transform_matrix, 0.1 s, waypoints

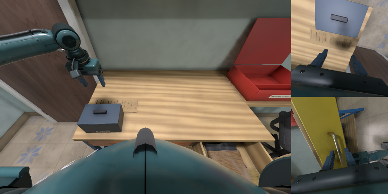R -51 -427 696, 84 0 -54, -54 2 -84, 32. L 471 238 975, 10 0 -99, 0 100 0, 73. Base. Head 0 49. Camera 108 0 1296, 66 0 -75, 0 -100 0
right matrix: -0.007 -0.542 0.841 -0.051 -1.000 0.021 0.005 -0.427 -0.021 -0.840 -0.542 0.696; gripper: 0.032
left matrix: -0.995 -0.001 0.104 0.471 -0.001 1.000 0.002 0.238 -0.104 0.002 -0.995 0.975; gripper: 0.073
base: 0.000 0.000 0.000
head: -0.001 0.851

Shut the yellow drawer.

right matrix: -0.005 -0.544 0.839 -0.039 -1.000 0.020 0.007 -0.427 -0.021 -0.839 -0.544 0.689
left matrix: -0.994 0.009 0.104 0.471 0.009 1.000 0.004 0.238 -0.104 0.005 -0.995 0.975
head: 0.011 0.841
